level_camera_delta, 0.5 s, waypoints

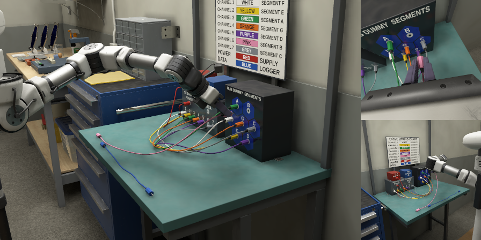R 133 385 1225, 66 71 26, 37 0 -93, 14. Base. Camera 563, -1 32 95, 100 4 0

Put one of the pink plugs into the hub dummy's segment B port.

R533507528500487499486
